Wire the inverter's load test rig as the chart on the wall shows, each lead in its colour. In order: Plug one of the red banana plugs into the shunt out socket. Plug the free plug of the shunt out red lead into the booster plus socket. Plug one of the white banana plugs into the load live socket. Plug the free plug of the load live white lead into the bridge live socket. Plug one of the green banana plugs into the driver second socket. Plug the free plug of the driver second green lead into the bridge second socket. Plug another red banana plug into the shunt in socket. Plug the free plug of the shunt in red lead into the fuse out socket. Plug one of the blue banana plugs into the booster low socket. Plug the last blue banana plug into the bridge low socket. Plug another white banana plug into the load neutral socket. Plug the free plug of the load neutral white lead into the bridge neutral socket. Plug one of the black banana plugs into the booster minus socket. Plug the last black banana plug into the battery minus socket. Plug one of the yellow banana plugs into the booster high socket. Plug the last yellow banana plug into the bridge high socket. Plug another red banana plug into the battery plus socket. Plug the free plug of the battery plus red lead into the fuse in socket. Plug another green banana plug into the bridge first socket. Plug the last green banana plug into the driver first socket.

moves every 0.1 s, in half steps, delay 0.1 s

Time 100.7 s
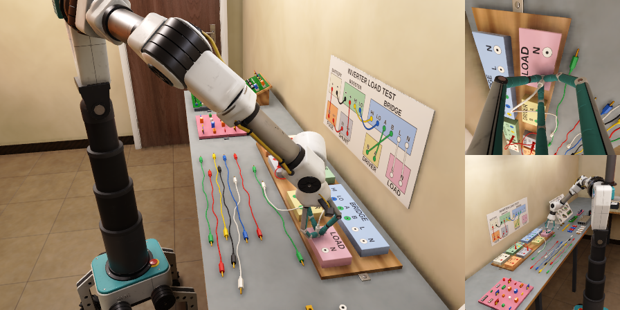C529 R560661438520596520404515524006t500491696i507505696m489502697e479532409

R495492503t500499500i502501500m499501500
R495490503t500499500i502501500m499501500
Rt500499500
hold
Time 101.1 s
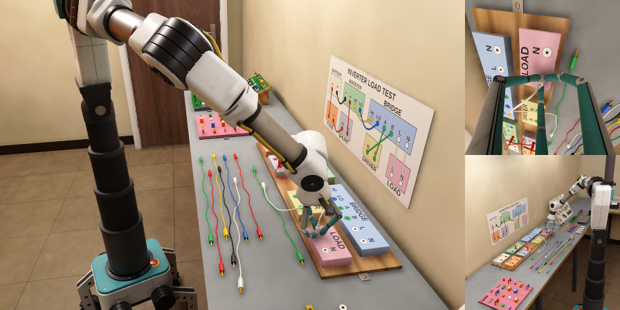C529 R560661438520596519404515524011t500488697i509506696m486503698e479532408

hold
hold
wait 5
R495472506t500501499
R494446508
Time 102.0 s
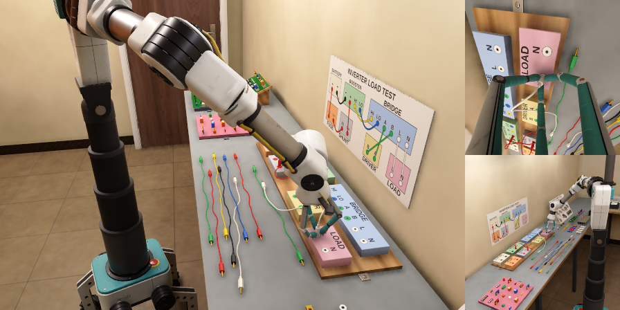C529 R560661438520596520404515524012t500487697i509506696m487503698e478531408

R493406512500502500500
R488380521502508501500
R478368545502524507500t500499501i502501501m499502500
R467374571504540514500t500496502i504502502m498504501
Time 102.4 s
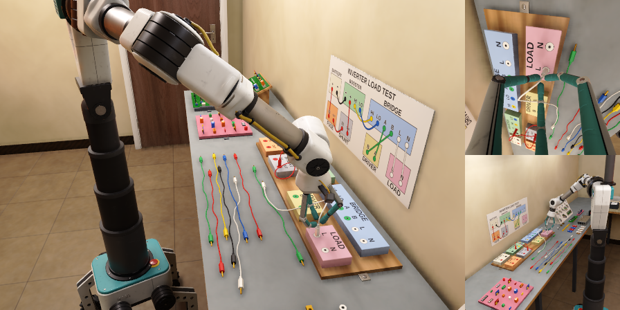C529 R559650439520596520404515525012t500488696i509506696m487503698e474528404

R456402599506556518500t500494503i506502503m497505502
R451434615506564521500t500495502i505502502m498504501
R446464621508570522500m498503501
R446482621509570523500t500498501i502501501
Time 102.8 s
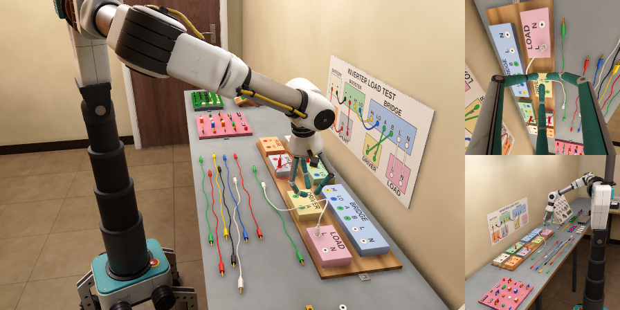C529 R554634452518597518413507548022t500483699i515509699m484508699e469525401

R449492614509572523500
R452496608509572523500
R454498602509572523500
R456498599509572523500
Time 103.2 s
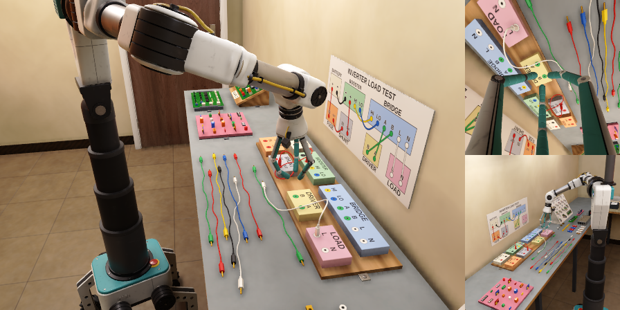C529 R546632469512598516436495577026t500480700i517510700m483509699e475525404

R457502592509572523500e543498533
R460508586509572523500
R465516580508572522500
R468524572508572522500
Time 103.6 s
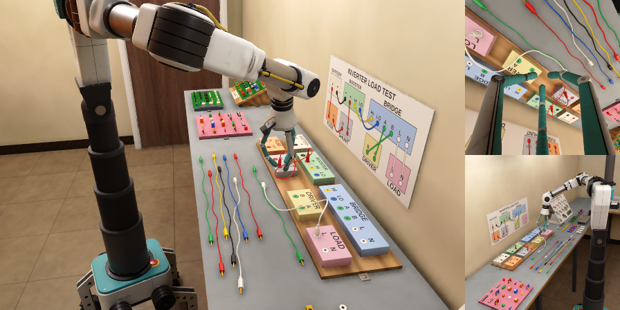C529 R539633484507598518471485595026t500480700i517510700m483509699e481525410

R470534564509572523500
R474542556509572523500
R476550548509572523500
R480552540508570522500
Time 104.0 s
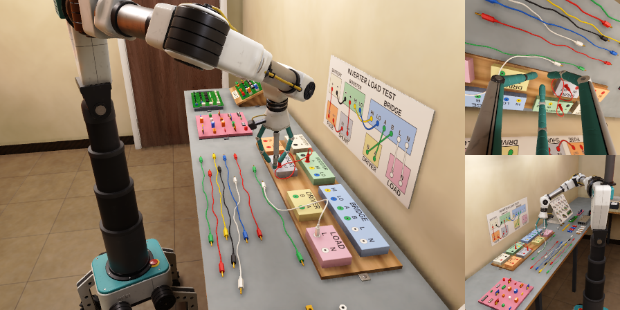C529 R535637494502598520506480598026t500480700i517510700m483509699e487526415

R483554533508570522500
R487552525509568520500
R490544518507558516500
R490534512505544512500e508514512
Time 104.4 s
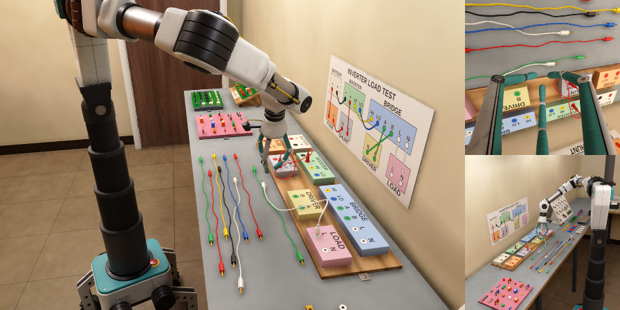C529 R532646501498597524548480585026t500480700i517510700m483509699e491530420

R492524509505532509500e508502509
R491520511504526508500e516492518
R489520517505524509500e527468530
R490522512504526508500e538450545
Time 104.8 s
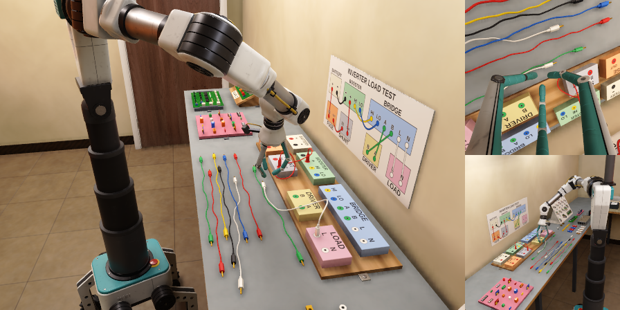C529 R531651503498596527565481573026t500480700i517510700m483509699e492531422

R494534510504530508500e545452558
R498544506502534510500e536478551
R495548506502528507500e525500539
R494544508501520506500e518518531
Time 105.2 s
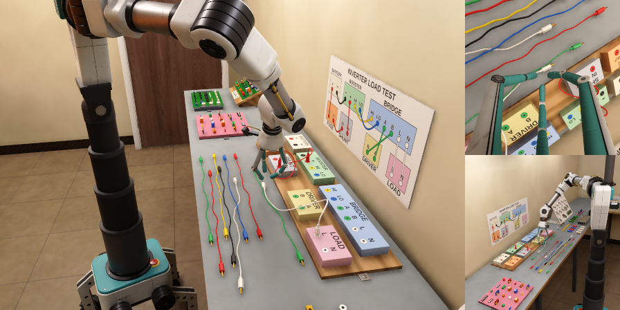C529 R530655505497595530576483563026t500480700i517510700m483509699e499524430

R492534509
R492522509500504500500
hold
R495504503
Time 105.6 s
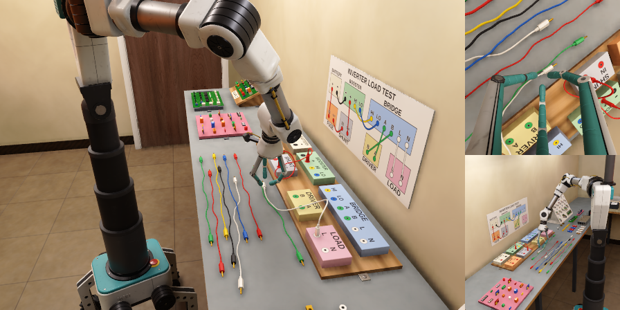C529 R530663506497595531583485554026t500480700i517510700m483509699e501525435

hold
hold
hold
hold
hold
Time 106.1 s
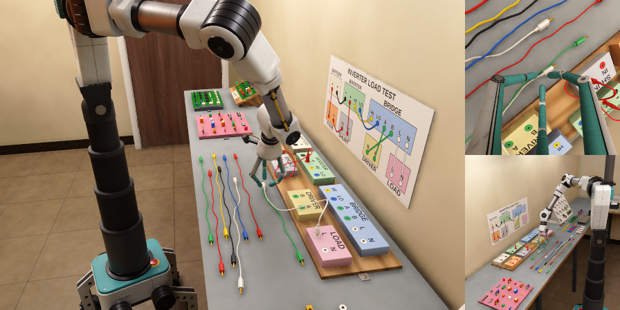C529 R530664507497595531583485554026t500480700i517510700m483509699e502526435

hold
R497498500
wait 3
Rt500502500i499499500m501500500
Rt500507498i492495498m508496498
Rt500501500i499499500m501500500
hold
Rt500497501m497502501
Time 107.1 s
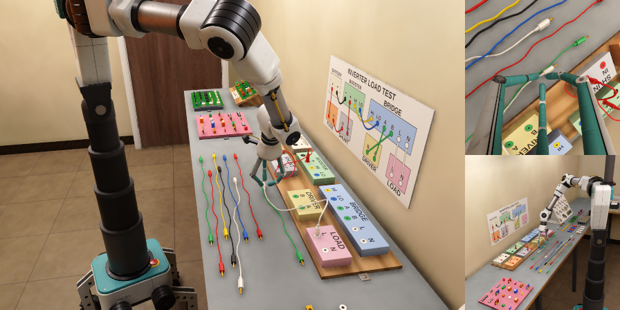C529 R530664507497595531583485554015t500485699i512507699m488507698e502526435

hold
hold
R494502510
R495508519
R494516529
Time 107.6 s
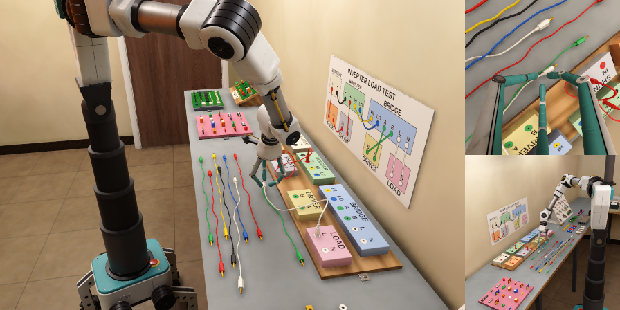C529 R530664507497595531583485554022t500482700i515508700m485509699e502526435

R493520533500498500500
R493522530
R494522523
R494518513500500497500
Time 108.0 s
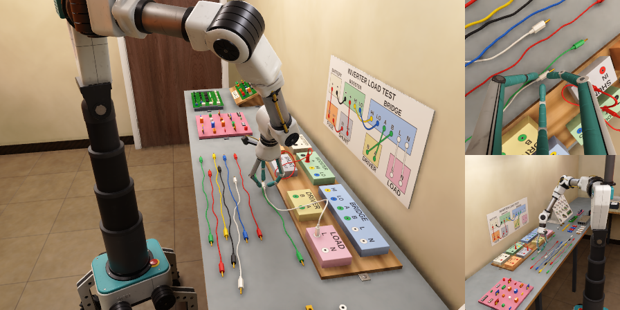C529 R529668512497595531583485555022t500482700i515508700m485509699e504528439

R496514507
R496512505
R495512503
R494510508
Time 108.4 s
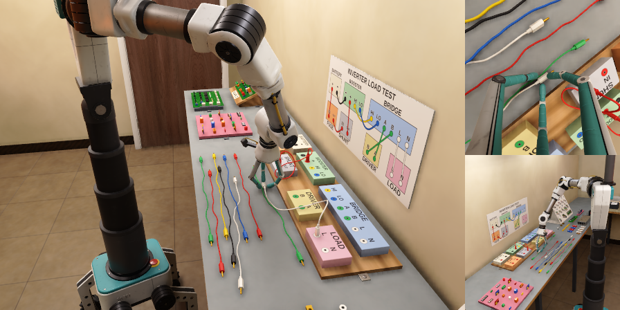C529 R529670513498595531582484554023t500482700i515510699m485509699e505530442

R495506512e507506516
R497504513e507504516
Re505504512
hold
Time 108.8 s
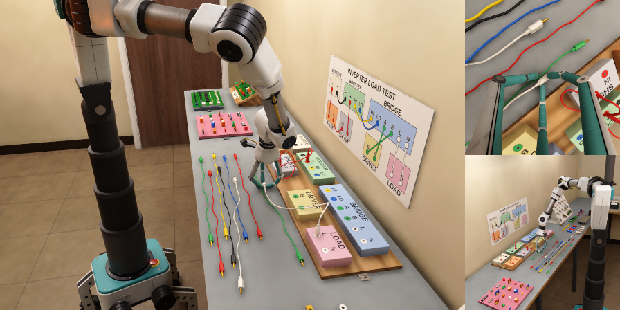C529 R529671514498595531582484554021t500483699i515508699m485509699e506530444

hold
hold
R495506503513500503500t500502500m502499500
R495510503526500503500t500504500m504498500
R496512499536500504500t500504500
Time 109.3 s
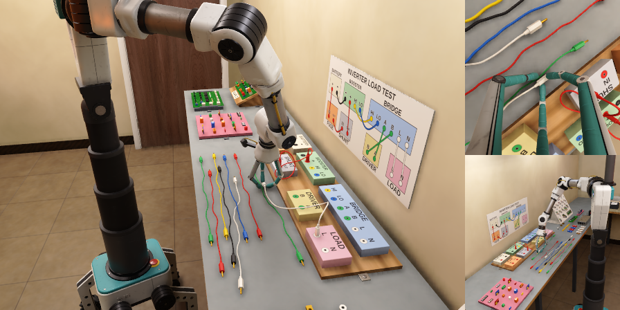C529 R529671515498595532582484554020t500484699i514508699m485509699e506530444

R497510495538500501500t500503501m502498501
R499508494528500500500t500500501i496498499m501497500
Rt500506498i486492495m510491496
Rt500515494i476487490m521485490
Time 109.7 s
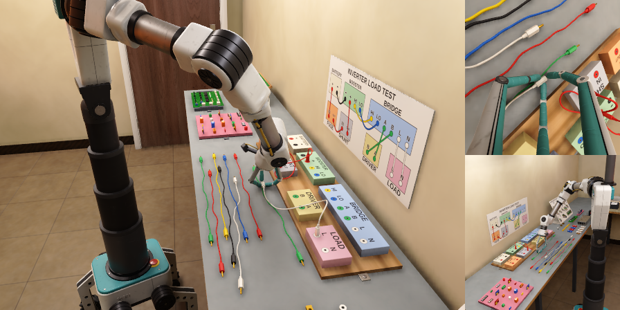C529 R528671516495588548583476551014t500490698i515508699m490509699e497542431

Rt500518493i475486489m524484489
R500500503501502498500m523484489
R499494502
R497484500
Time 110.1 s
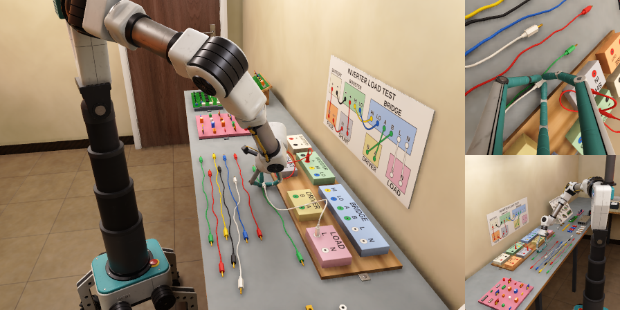C529 R529671516495586551583475550007t500492697i509501696m493509698e495544429

R497472500
R497458500
R496450502
R496460502
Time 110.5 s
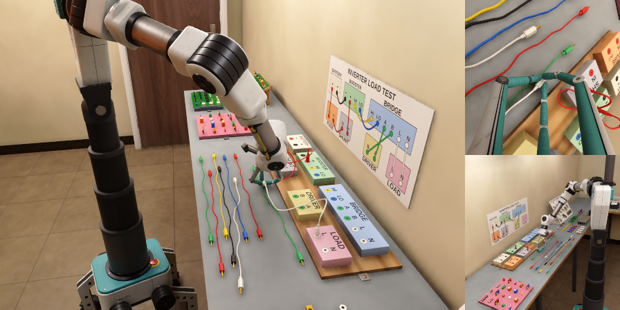C529 R529670516496586551583475549006t500492697i509500697m493509698e495542428

hold
hold
hold
hold
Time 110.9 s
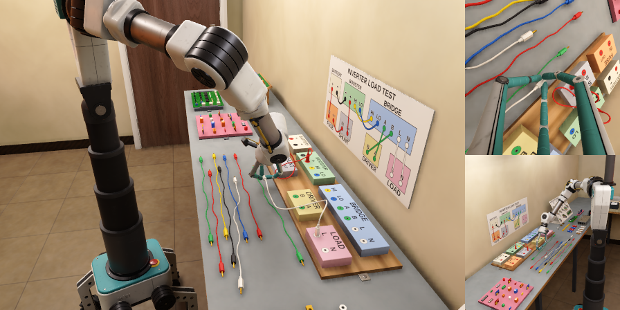C529 R529664516496586551583474549006t500492697i509500697m493509698e495538426

R486498498
R473500498
R458504494
R450508495
R453514494
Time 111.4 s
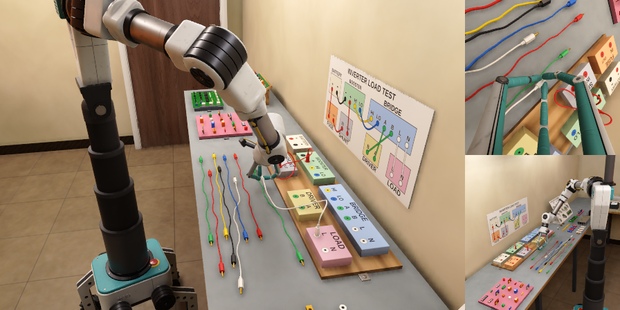C529 R526665515496586551583475549006t500492697i509500697m493509698e494538425

R461520496
R474522497
R484522500
R492518501
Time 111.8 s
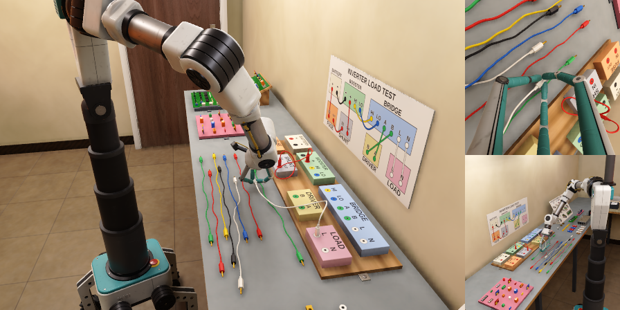C529 R520667514496586551583475549006t500492697i509500697m493509698e493539424

R493514502
hold
R496502502
hold
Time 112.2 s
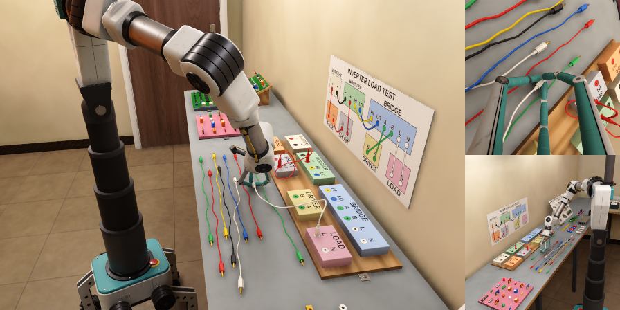C529 R519671514496586551583475550006t500492697i509500697m493509698e493541425

hold
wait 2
Rt500508497i489496496m511491495
Rt500501500i500500501m500500501
Rt500499500i501501500m499500500
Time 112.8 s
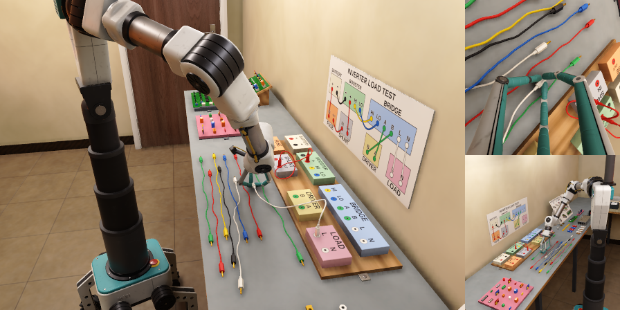C529 R519671514496586551583475549007t500491697i509500697m493510698e493542425

Rt500498500i501501500m498500500
Rt500498500i502501499m499500499
Rt500497500i503502500m498501500
Rt500497500i503502500m497501500
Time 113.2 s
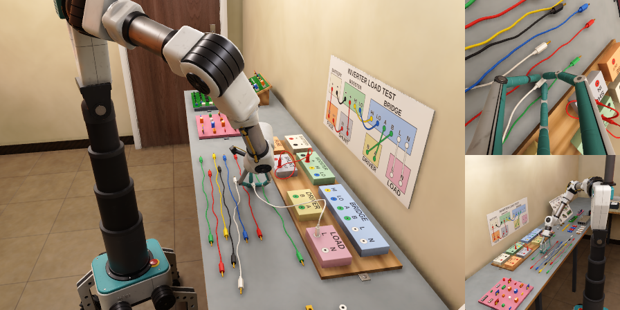C529 R519671514496586551583475549012t500489698i511501697m491511699e493542425

Ri503502500
Rt500497501i503504501m496500500
Rt500496501i503505501m496499500
Rt500496502i502505502m496498501
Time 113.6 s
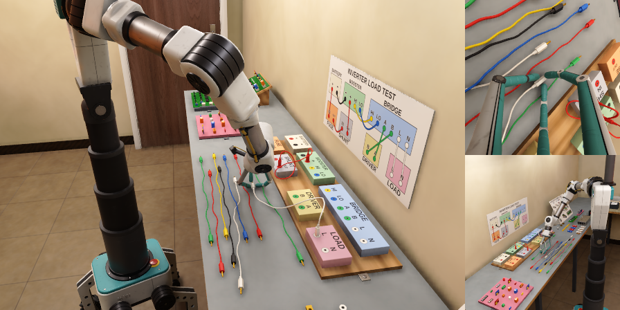C529 R519671514496586551583475549019t500485698i515505698m487512699e493542425

Rt500497501
Rt500497501
hold
Rt500497501
Rt500497501
Rt500496501
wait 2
R497482500m499499500
R496464499t500496501
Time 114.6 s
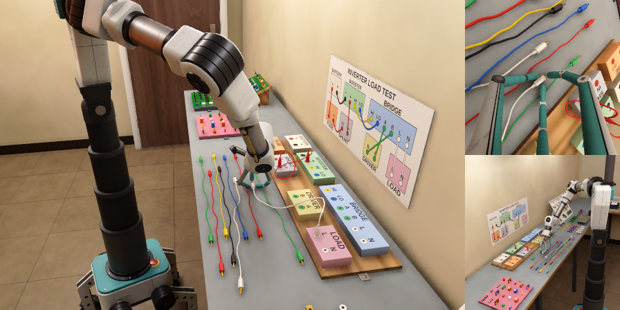C529 R519670515496586551583474549024t500482699i516509699m484510700e493541425

R494438492t500497500m499500500
R493418481t500501500i500501500
R486414460
R482420443t500502500e440466429
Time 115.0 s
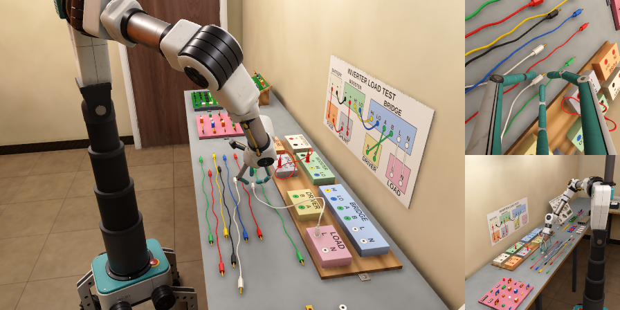C529 R519664513496586551583474549027t500478700i516509699m483509700e491536422

R479436435
R480452436
R484466448
R487474463
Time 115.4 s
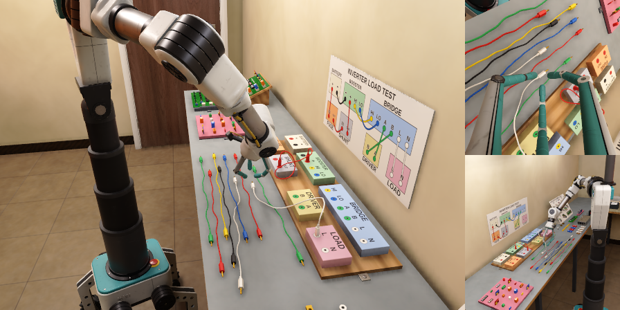C529 R517653504497586551583474549026t500480700i516509699m483510700e482531411

R492482478
hold
R495494496
hold
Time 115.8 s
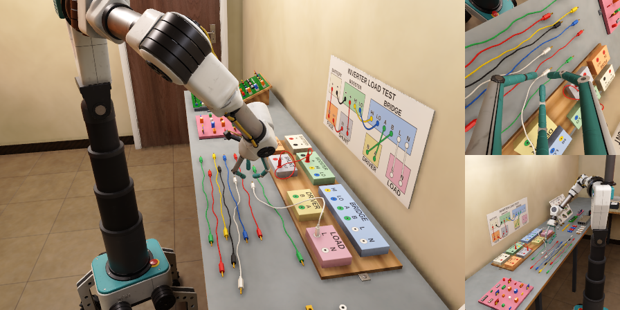C529 R515650499496586551583474549026t500480700i516509699m483510700e478529407

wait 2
R496496505501500498500
R495492512504500498500
R495486522508500496500
R494480532514502496500e488510493
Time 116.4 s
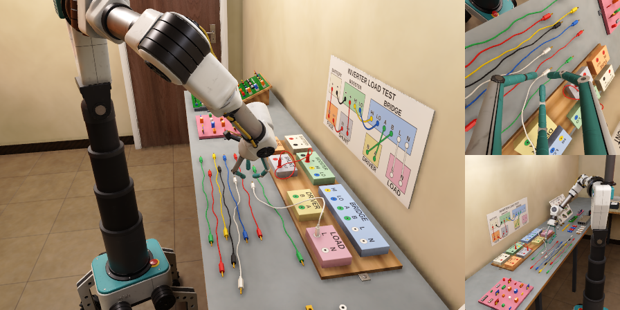C529 R515650499496586552583474549026t500480700i516509699m483510700e477529407

R494474542518504494500e485512490
R497468547522506492500e482510487
R500462550523508491500e480508486
R504458548523510488500e480504486
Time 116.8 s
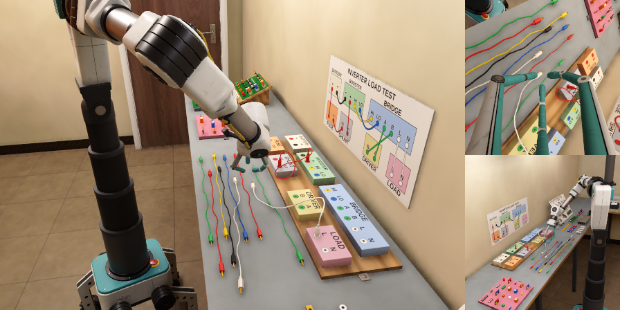C529 R515647504499582557583469547026t500480700i516509699m483510700e476531406

R509458542523514485500e476506485
R513460534518518484500e473504483
R515466523514520486500
R516472508509520486500
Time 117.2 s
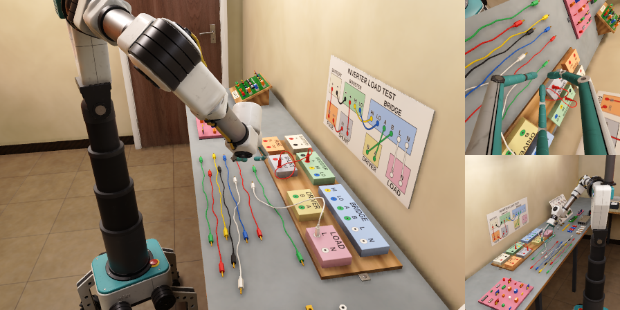C529 R517641512507574567583459538026t500480700i516509699m483510700e473532404

R515482494502522488500
R510492482495520491500
R500502472488520493500
R491510464483516496500
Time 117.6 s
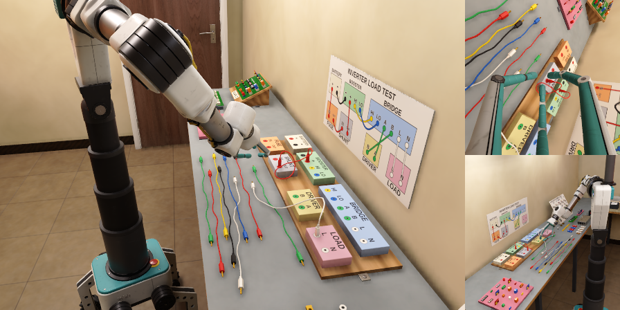C529 R520638513519570569583452526026t500480700i516510699m483510700e470531402

R481518458479514501500
R470524454475508505500
R459530453472504508500
R450534451474502509500
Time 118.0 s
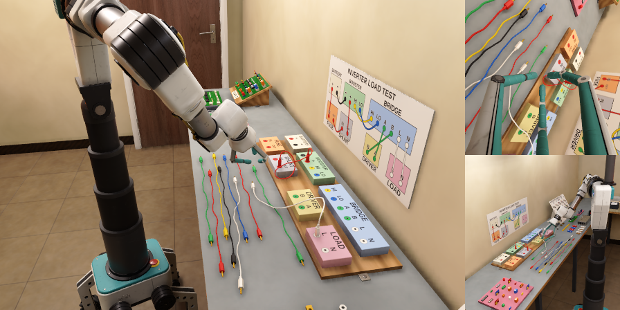C529 R519641506527576560585452523026t500480700i516510699m483510700e467529400

R448530456475500511500
R448526462478498510500e492490494
R452520470482496509500e494492495
R461514478486496507500e495492496
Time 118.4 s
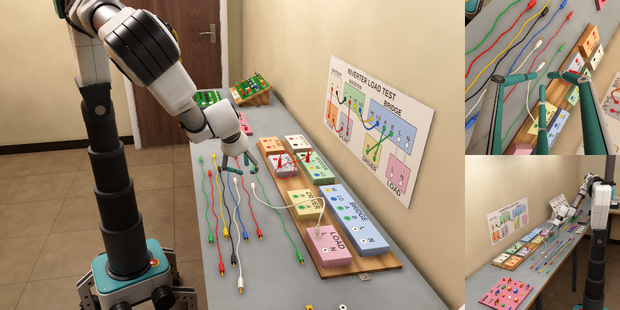C529 R513646498523583550587459528026t500480700i516510699m483510700e466527399

R473508485491498505500e497494497
Re500496497
hold
hold
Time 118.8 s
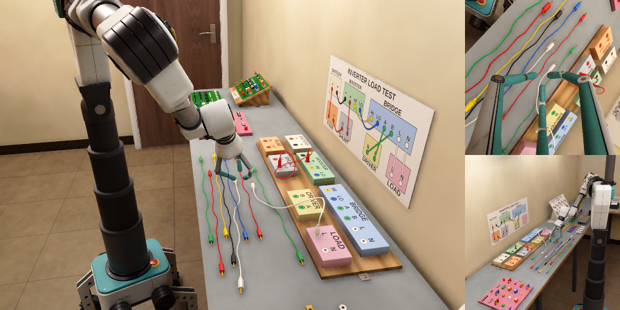C529 R507649494519588544588465532026t500480700i516510699m483510700e465526398

hold
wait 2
R500498503
R506500505498498499500
R515500510495496496500
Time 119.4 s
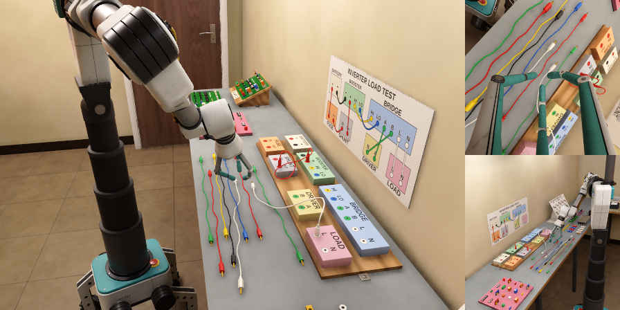C529 R507649494518588544588465532026t500480700i516510699m483510700e465527398

R526502516494494495500
R535502524491492492500
R542502530489492491500
R549502535488492490500e526542525
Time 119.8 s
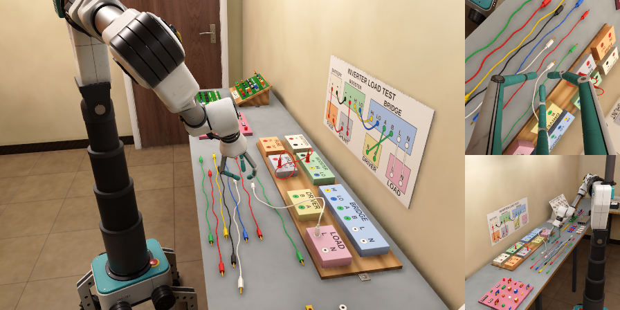C529 R510649496519589542587465535026t500480700i516510699m483510700e467529400

R549504541486490491500e526550525
R549504544487490494500e521562525
R545504546487490497500e520570529
R539502543487492500500e513574529
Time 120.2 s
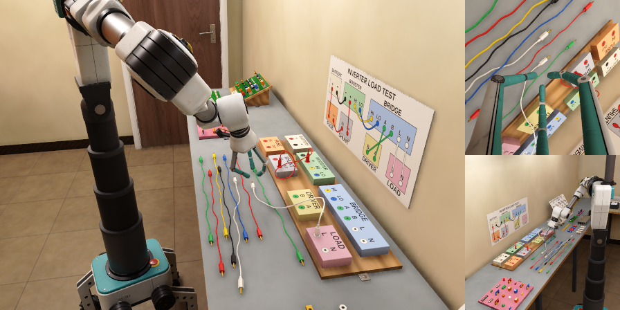C529 R520650502521591537582463543026t500480700i516510699m483510700e472536404

R532502540487492503500e507576526
R522502534489494507500e498578524
R512502526492494509500e489578522
R503502518494494513500e482574519
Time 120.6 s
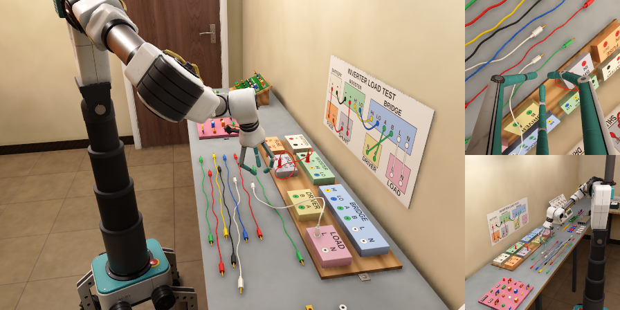C529 R525651508518593532581468549026t500480700i516510699m483510700e474548409

R495502509496494515500e476570516
R492502501496496517500e472568515
R485502496497496519500e467564512
R482500490500498518500e467554509
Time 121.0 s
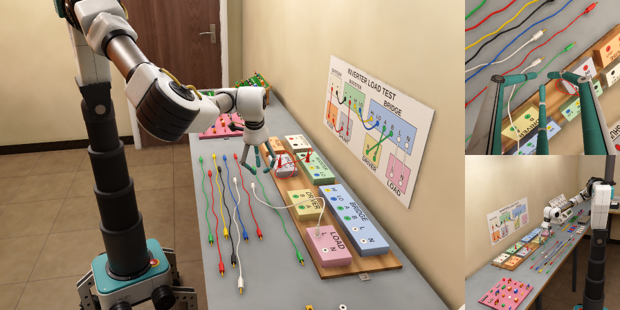C529 R524652509510595530582475552026t500480700i516510699m483510700e471560412

R480500486502498517500e469544506
R483498486501498514500e472534503
R485498487e477526502
R488498493501498506500e486516501
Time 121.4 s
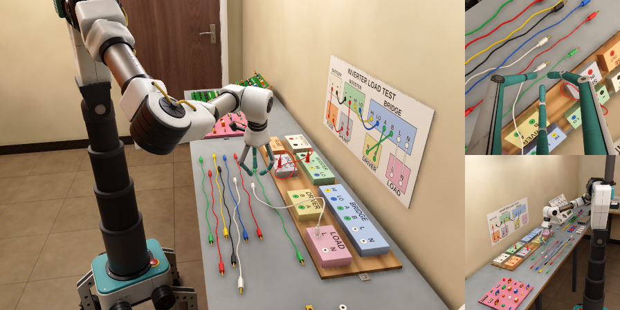C529 R521653507500595531583483553026t500480700i516510699m483510700e466568413

hold
hold
hold
hold
R499514502
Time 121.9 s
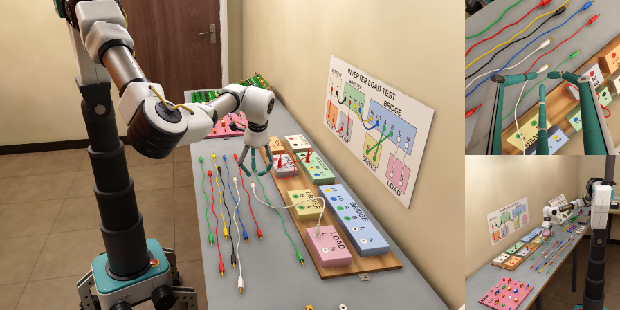C529 R520653506498595531583484553026t500480700i516510699m483510700e464570413

R499530502
R497542500499500502500
R497544500
R497540500
